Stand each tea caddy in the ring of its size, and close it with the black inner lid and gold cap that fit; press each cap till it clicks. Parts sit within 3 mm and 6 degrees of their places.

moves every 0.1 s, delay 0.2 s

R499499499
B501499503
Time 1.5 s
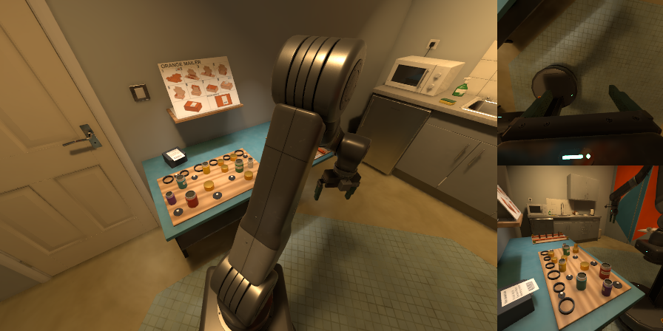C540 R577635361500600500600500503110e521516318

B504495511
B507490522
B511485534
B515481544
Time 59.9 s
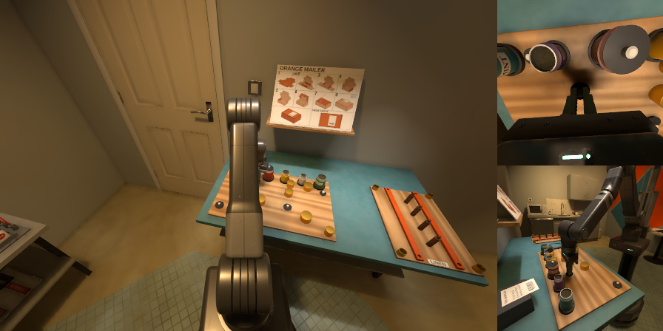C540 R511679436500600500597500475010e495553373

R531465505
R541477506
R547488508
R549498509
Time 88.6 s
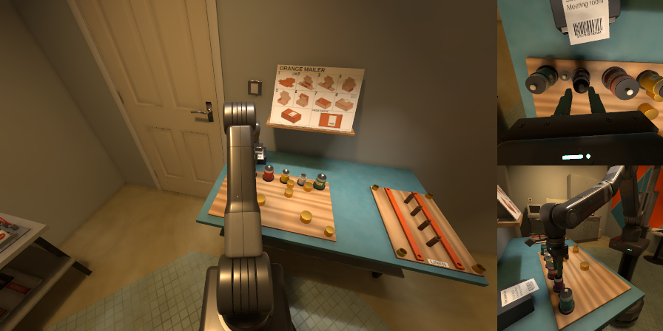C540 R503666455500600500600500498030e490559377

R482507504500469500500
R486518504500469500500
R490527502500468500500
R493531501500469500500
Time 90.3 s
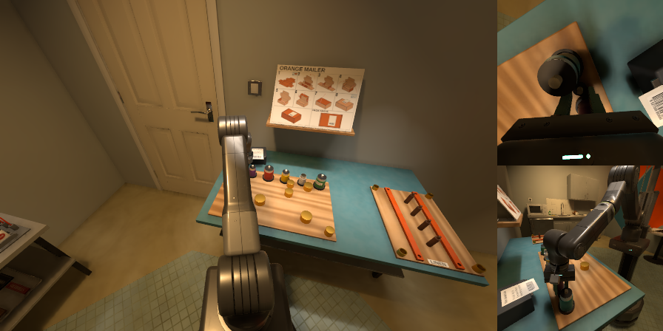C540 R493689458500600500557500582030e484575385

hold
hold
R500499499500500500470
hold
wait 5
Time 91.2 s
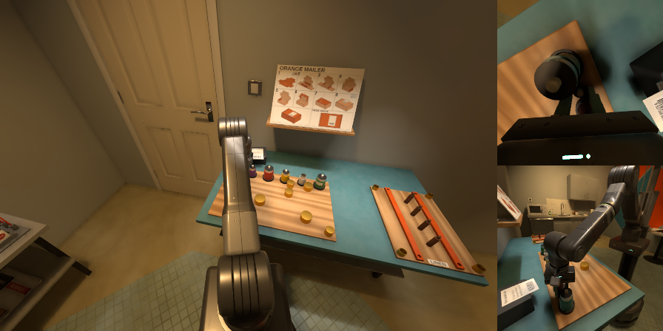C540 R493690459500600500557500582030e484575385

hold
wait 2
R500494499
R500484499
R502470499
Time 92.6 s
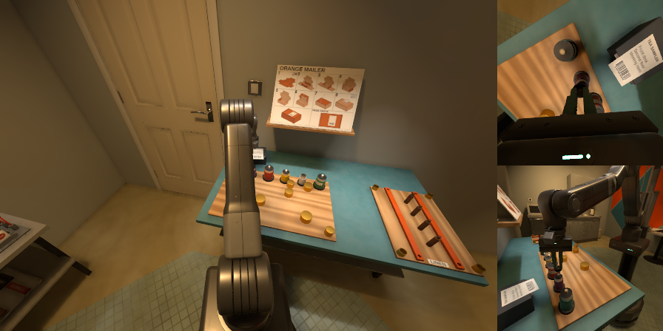C540 R505657456500600500557500582010e493554374

R552507486
R552506486
R551507486
R551507486
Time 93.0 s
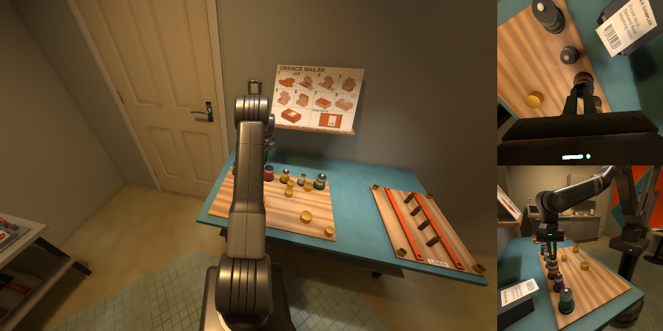C540 R527659450499600500557501582010e505554373

R551507486
R551508486
R551508486
R551509486
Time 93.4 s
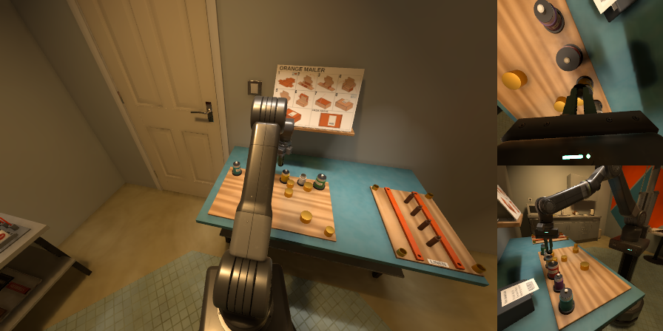C540 R552663443499600500557501582010e517556372

R549510486
R541512489
R528511492
R515508495
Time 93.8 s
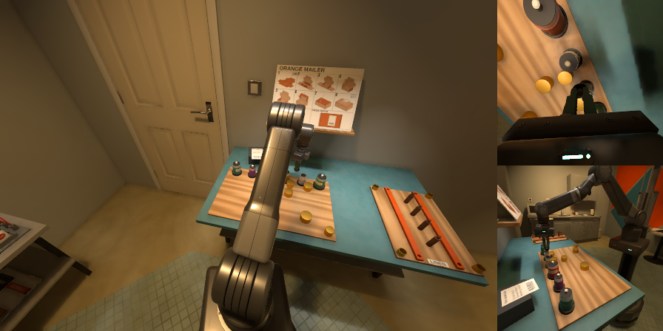C540 R571667438499600500557501582010e529561372

R506503497
hold
hold
hold
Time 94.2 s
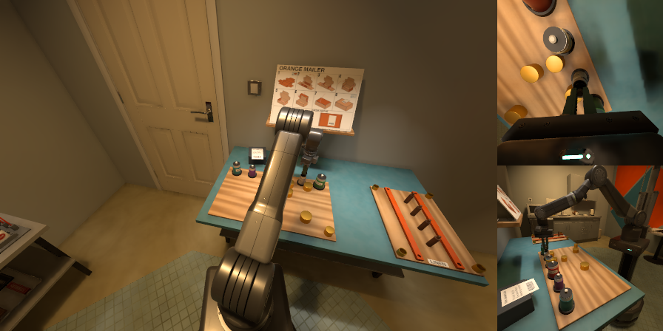C540 R577670436500600500557500582010e531563372

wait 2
R498499500
hold
R498498499
hold
R499499499
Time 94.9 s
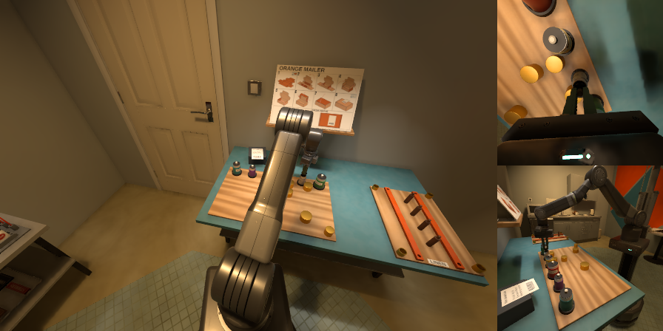C540 R577670437500600500557500582010e531563372

hold
R499502499
R499504499
R499506499
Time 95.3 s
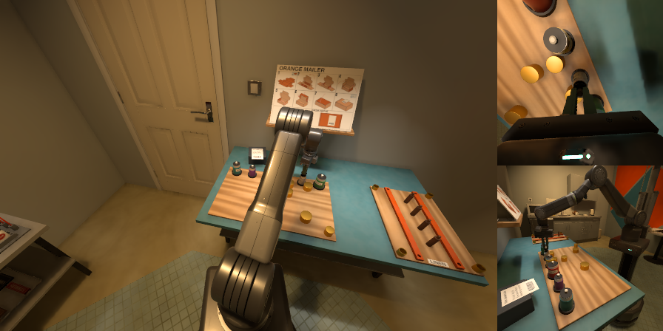C540 R577670437500600500557500582010e531563372

R499506500
R499505499
R499504499
R499502499
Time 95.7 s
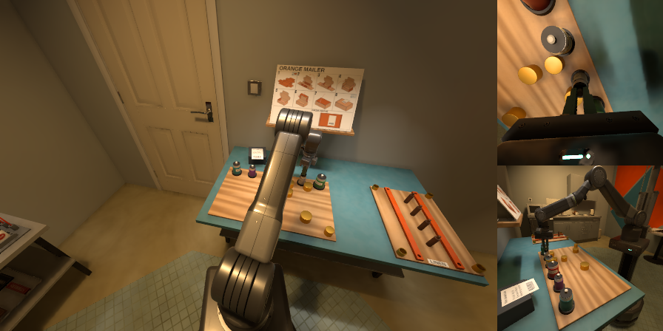C540 R577673437500600500557501582010e532565373

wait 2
R499499499500500500540
R499499499500500500540
R499499499500500500540
R499499499500500500540
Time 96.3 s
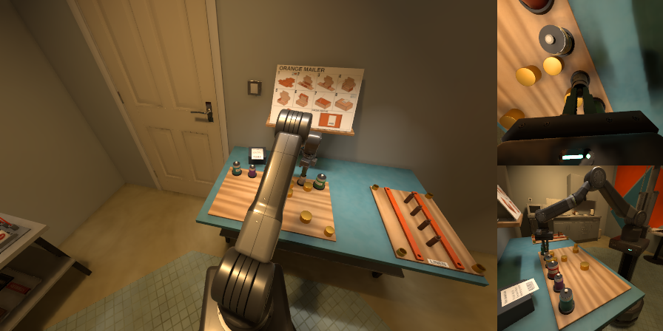C540 R577675437500600500557500582010e532565373

R499499499500500500537
hold
hold
hold
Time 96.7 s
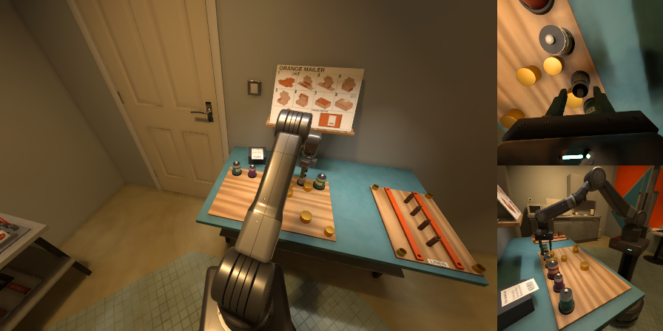C540 R577675437500600499557501582050e532565373

hold
hold
R500498499
R500492499
R501486497
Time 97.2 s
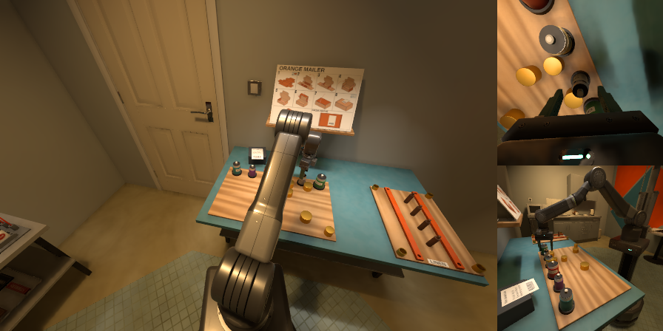C540 R577675437500600499557501582066e532565373

R504488489
R509497481
R512510477
R513521477
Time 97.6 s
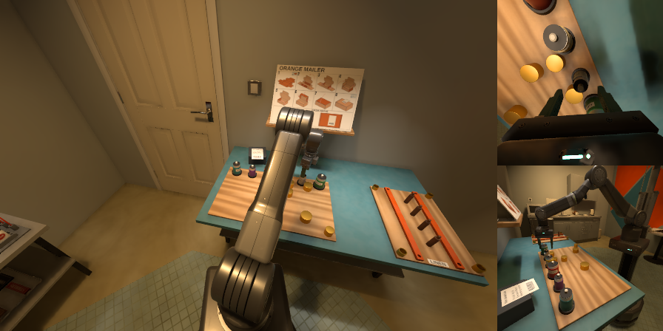C540 R579671432500600500557500582066e533561370

R508523484
R503518493
R500510497
hold
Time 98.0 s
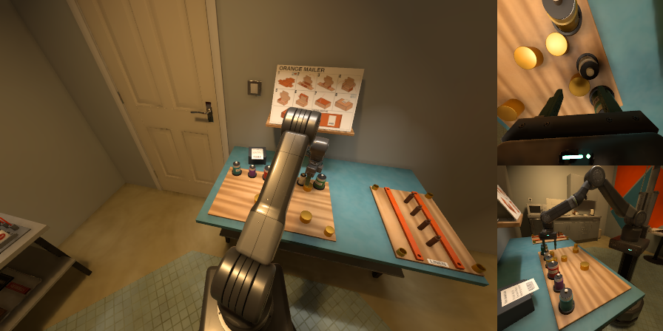C540 R583679426499600500557501582066e536564370

hold
hold
R499506500
R499514500
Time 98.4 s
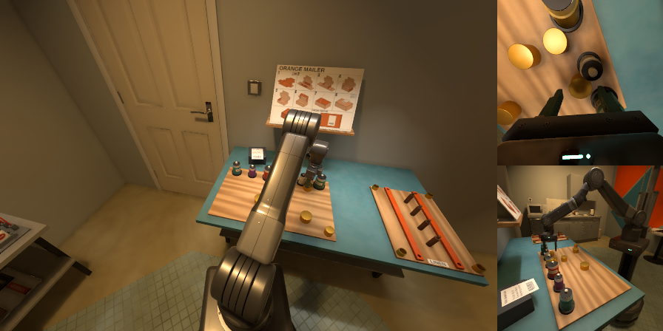C540 R583681426500600500557501582066e537564370

R499518499
R500516499
R500512499
R499508499
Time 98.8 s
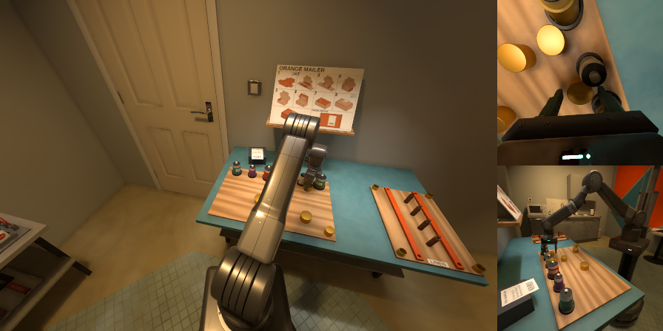C540 R583689426500600499557501582066e538569372

hold
R499500499
hold
hold
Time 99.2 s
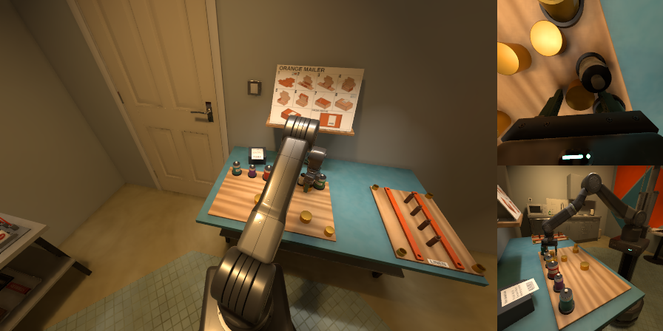C540 R583690426500600500557501582066e538570373

R499499499501500500460
R499499499501500500460
R499499499500500500460
R499499499500500500460
R499499499500500500490
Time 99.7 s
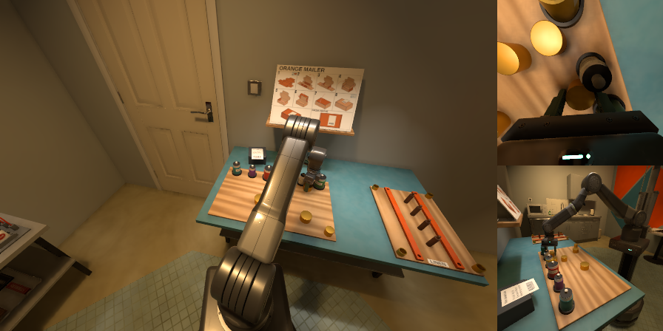C540 R583691426499600500557500582049e538570373

R500499499500500499490
R500494500500500499490
R499485500500500500500
R498472499500502500500
R498460499500505500500
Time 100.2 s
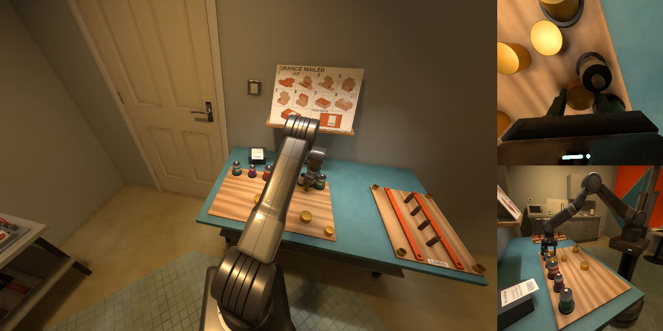C540 R583689426500600500557500582048e537568372

R496452500500507500500
R494450501500509500500
R489456503500509500500
R483467505500509500500
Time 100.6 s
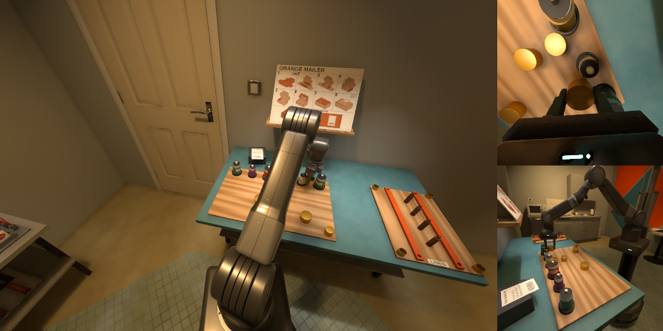C540 R582671426500600500563500578048e534557366

R474481507499510500500
R466492510500510500500
R460499512500509500500
R455500514500509501500
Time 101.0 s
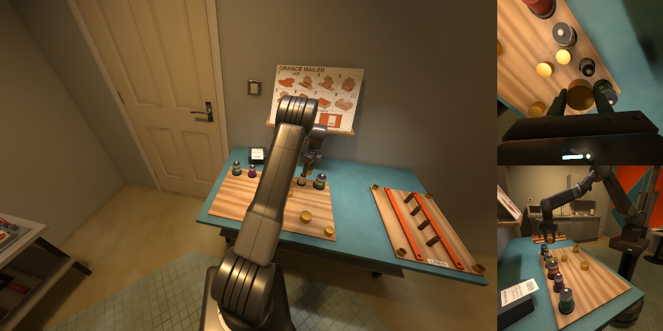C540 R573660429500600500574500567048e527551365

R451501515500509501500
R450500515500509500500
R451500515500509500500
R451501515501510500500
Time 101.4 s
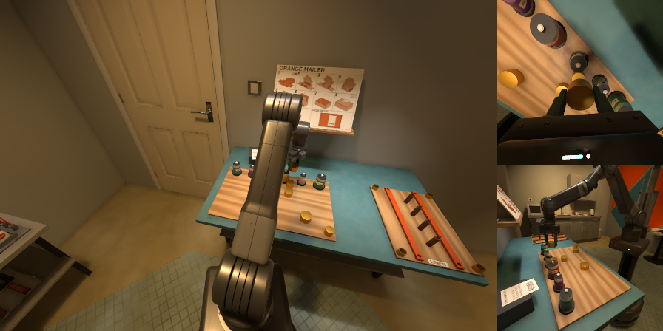C540 R554660436500600499583500556048e516550368

R451501515501510500500
R451501515500509500500
R451501515500509501500
R451501516500509501500
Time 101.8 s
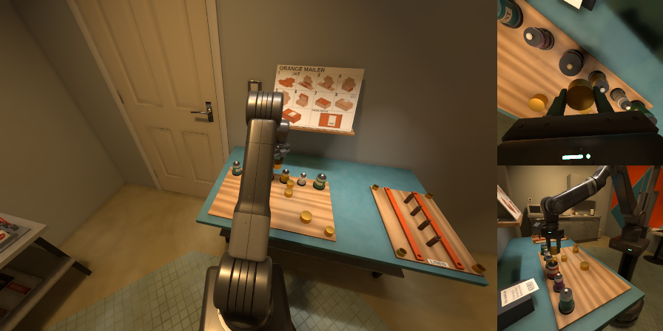C540 R532661443500600500590500543048e504551371

R451500515500509500500
R451501515500509500500
R452502515501509500500
R452502515501510500500
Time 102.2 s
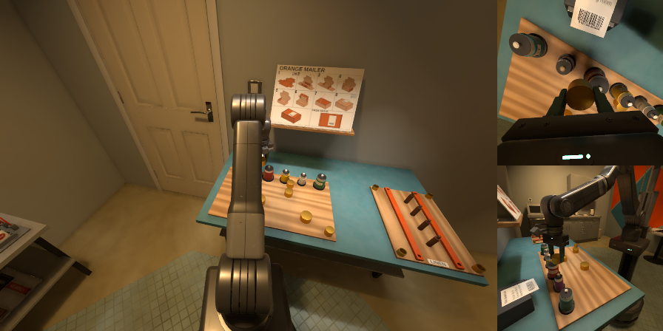C540 R511662450500600499595500530048e493554374

R452503515500510501500
R454505515500509501500
R461507512500507500500
R473508508501504500500
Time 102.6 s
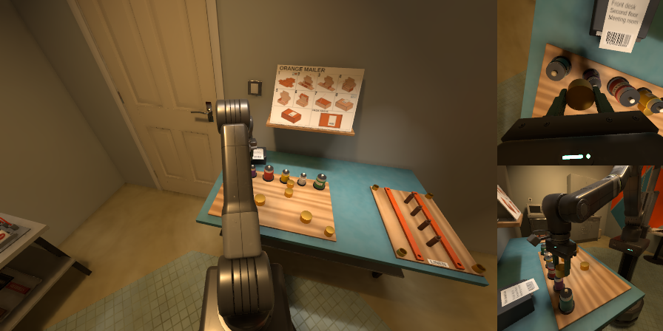C540 R490663458500600500599500516048e482560377

R485506504501502501500
R495503501500501501500
hold
hold
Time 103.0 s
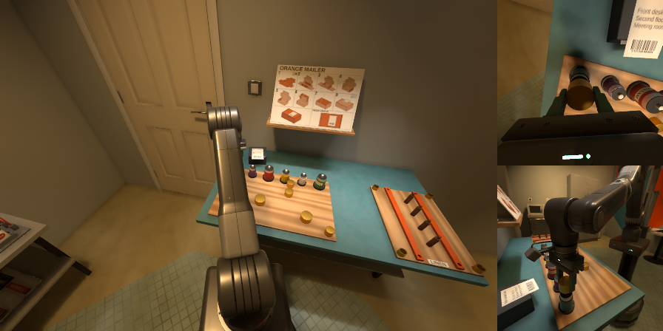C540 R480667461500600500599500510048e478564379

hold
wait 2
R502499498
hold
hold
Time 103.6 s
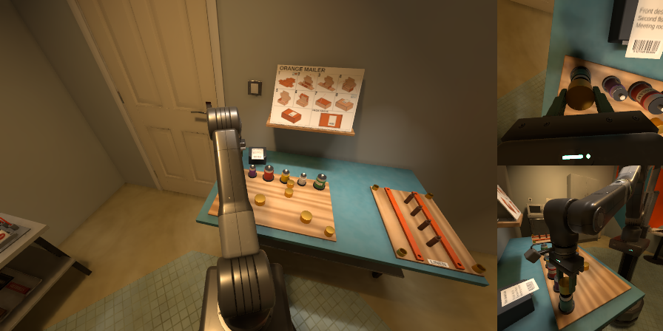C540 R480667461500600500599501510048e478564379

hold
R501506500
R501512500
R500513500
R500511499
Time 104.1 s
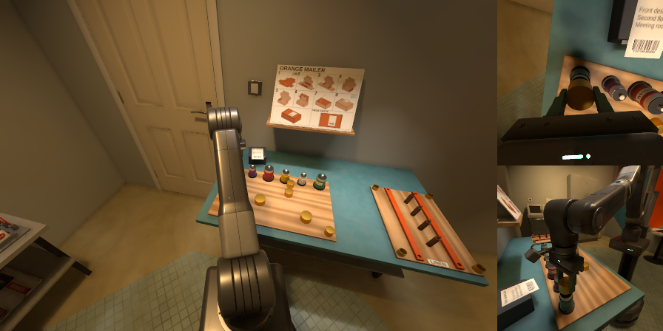C540 R481669461500600500599500510048e478566380

R500511499
R501511499
R500512499
R500512499
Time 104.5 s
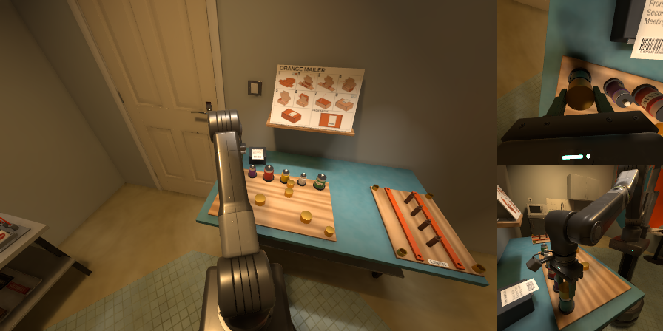C540 R481674461500600500599501510048e478569381

R500510499
hold
R500506499
R500503499500500500500
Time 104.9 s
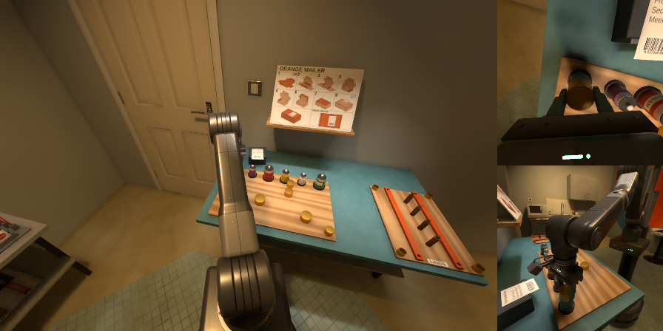C540 R480676462500600500599500510048e478570383

R500502499
hold
hold
R501502498500500500527
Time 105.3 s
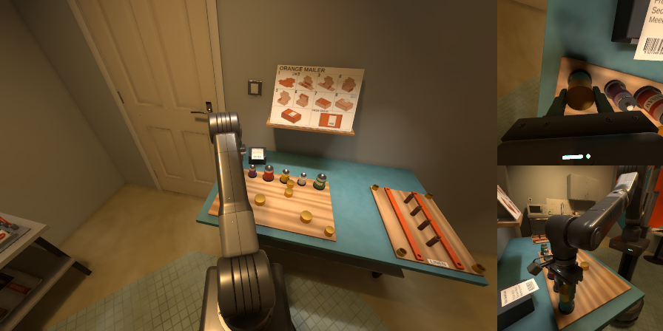C540 R481675461500600500599500510048e478570382

hold
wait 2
R500500499
hold
R500493499
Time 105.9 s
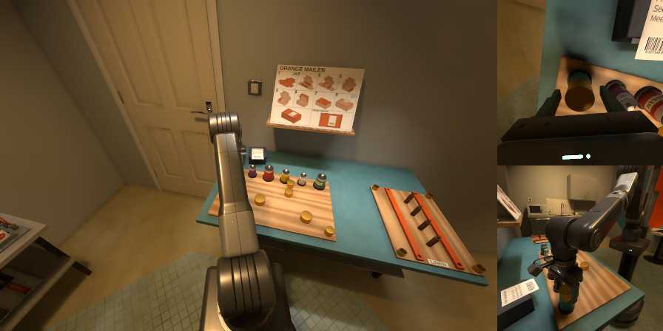C540 R481676461500600500599500510075e478570381

R501484499
R504476492
R510472482
R517478470
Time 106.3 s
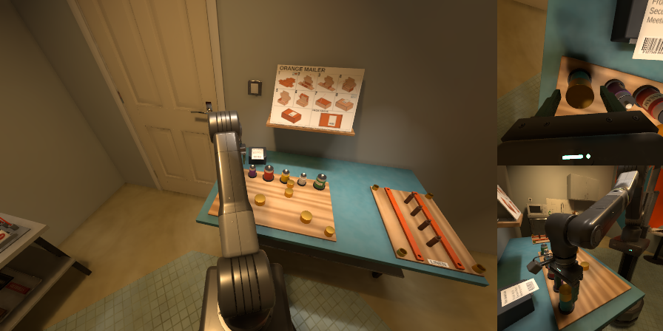C540 R481672461500600500599500510075e478565379

R523491460
R526503455
R526508454
R526509454
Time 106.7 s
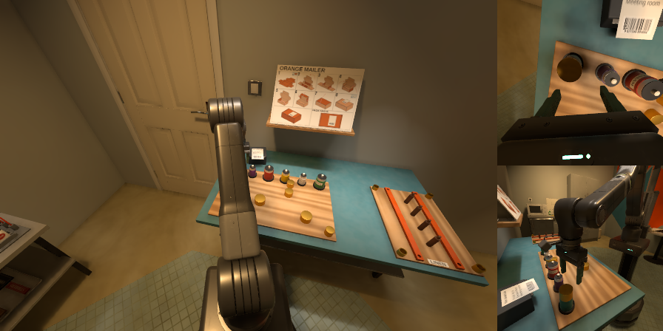C540 R490666444500600500599500510075e483551371

R526510454
R526511454
R526512454
R525513455
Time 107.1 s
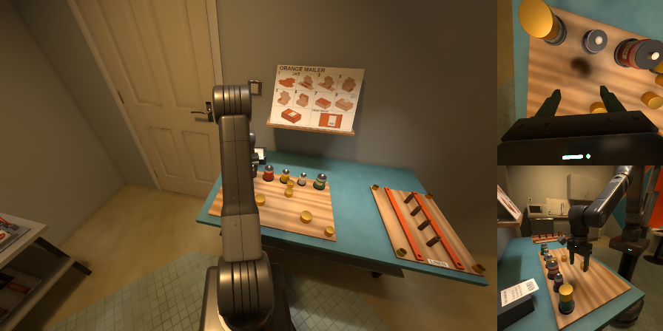C540 R500670427500600500599500510075e489542364

R524516456
R520516463
R514516475
R507512487
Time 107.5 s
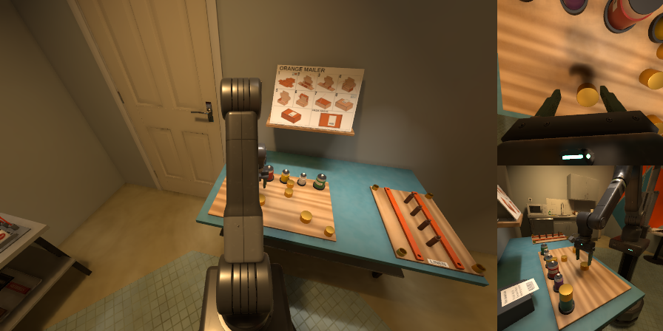C540 R510677408500600500599500510075e495539362

R503505494
hold
hold
hold
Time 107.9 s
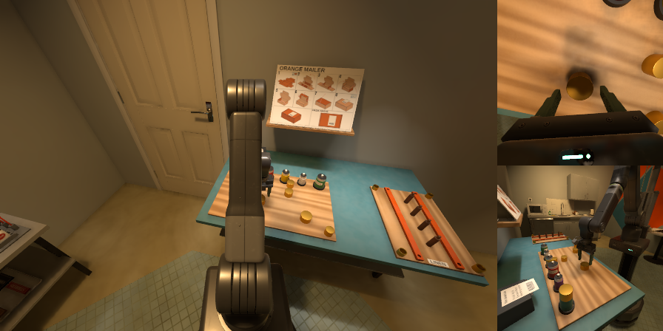C540 R513681403500600500599500510075e496540363

hold
hold
R499500500
hold
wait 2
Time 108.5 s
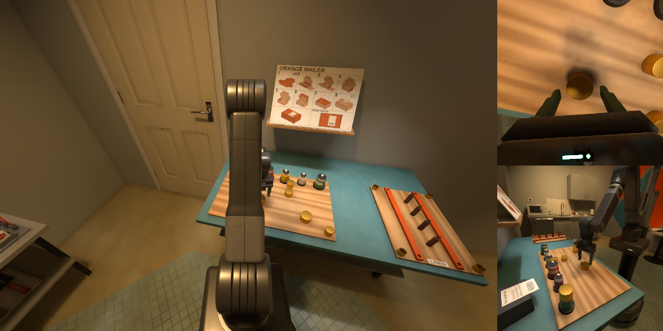C540 R513681403500600500599500510075e496540363

R500507499
R499515499
R499519499
R500517499
R500513499
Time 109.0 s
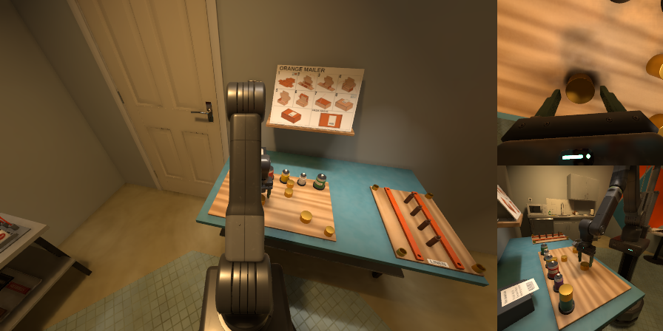C540 R513686403500600500599500510075e496544366

R500508500
R500504499
hold
hold
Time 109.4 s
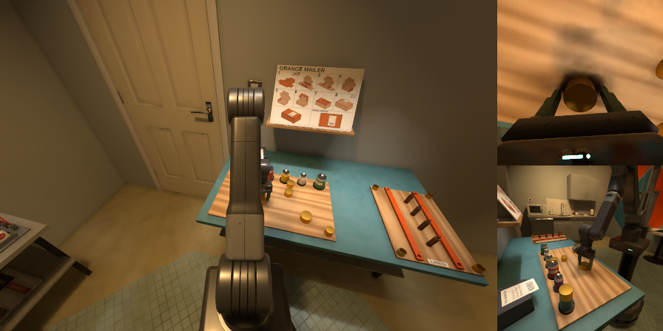C540 R513691403500600500599500510075e496547369

hold
R500499499500500500460
R500499499500500500460
R500499500500500500460
hold
R500500499500500500460
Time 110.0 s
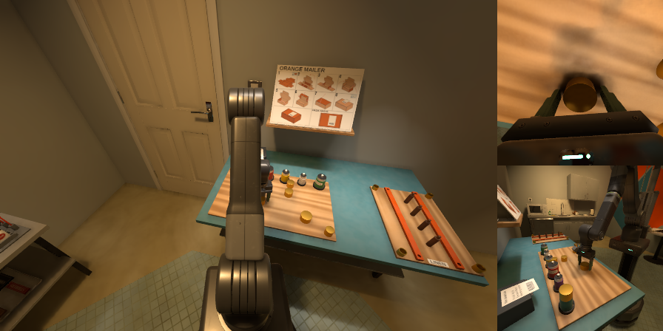C540 R513691403500600500599500510063e496547369

R500500499500500500490
R500495500500500500490
R500487502500500500490
R503478509
R507471520
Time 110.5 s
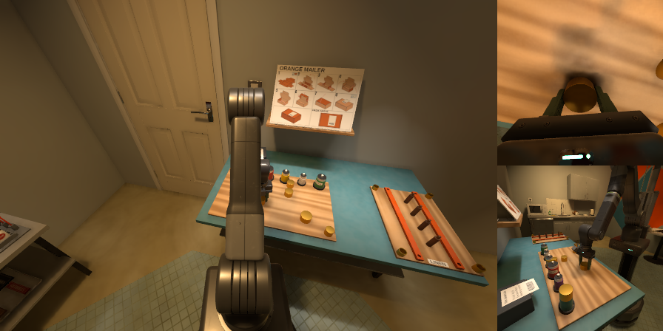C540 R513688403500600500599500510057e496546368

R510469531
R512470537
R513473540
R514475540
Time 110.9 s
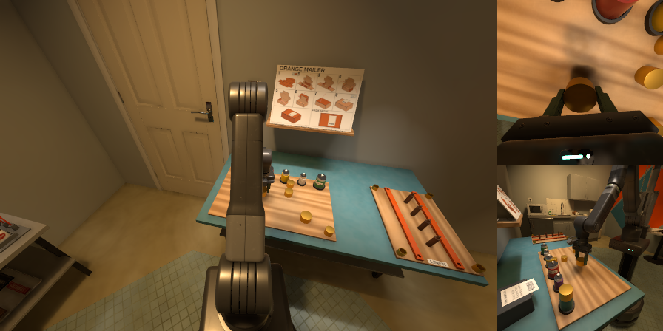C540 R516677414500600499599500510057e498542365

R514477541
R514478542
R514483542
R514489541
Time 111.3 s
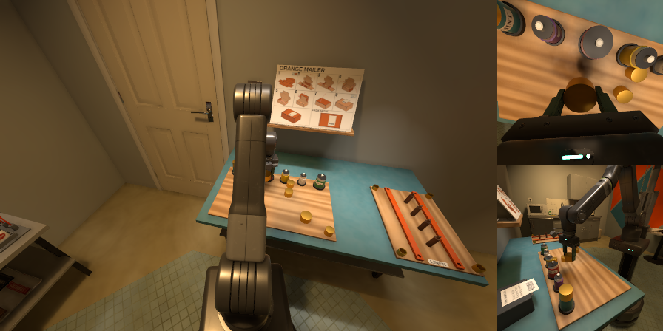C540 R523667432500600499599500510057e501546368

R511498533
R506507520
R502509508
R500504502
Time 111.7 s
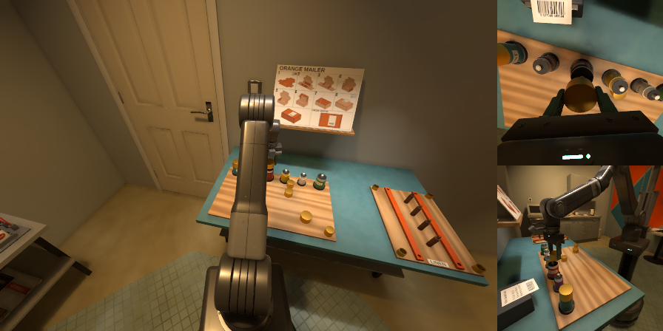C540 R528664448500600499599500510057e504556374

hold
hold
hold
R500505499
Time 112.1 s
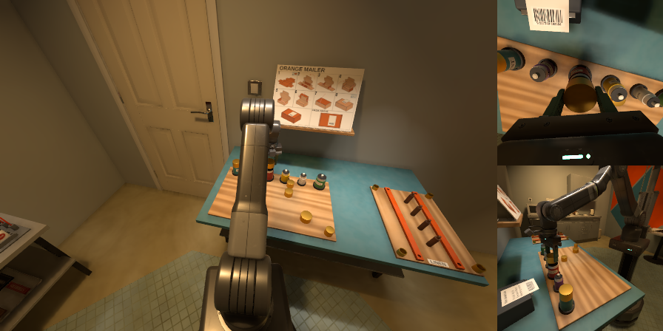C540 R528666449500600500599500510057e504557375

R500511499
R500513499
R499512499
R499510499
R500511499
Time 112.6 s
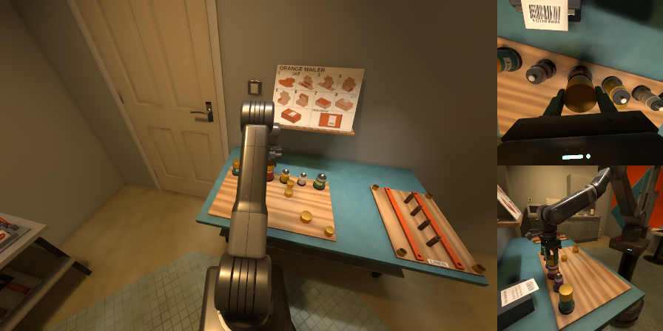C540 R529671449500600499599500510057e504559377

R500512499
R500512499
R500510499
hold
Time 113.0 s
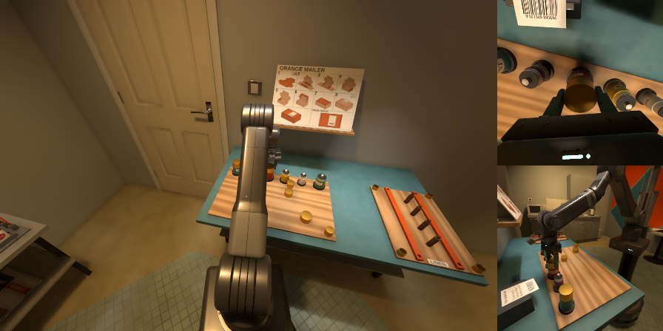C540 R529674449500600500599500510057e504562379

R500506499
R500503499
hold
R500502499
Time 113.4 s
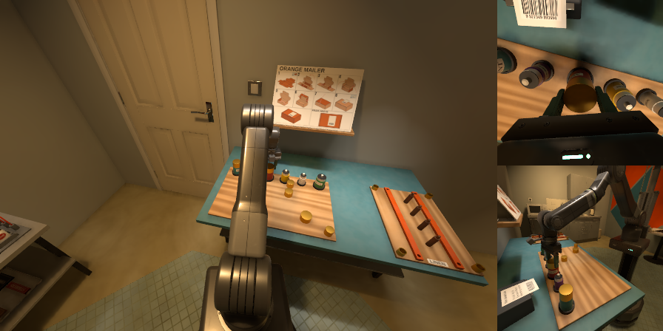C540 R529674450500600500599500510057e505562379

hold
hold
R500503499501500500514
hold
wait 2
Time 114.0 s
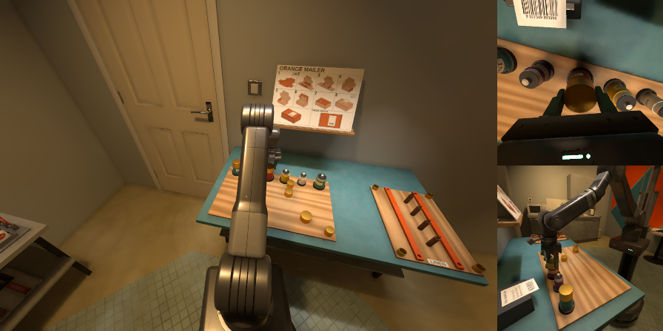C540 R529674449500600500599500510057e504561378

hold
hold
hold
hold
hold
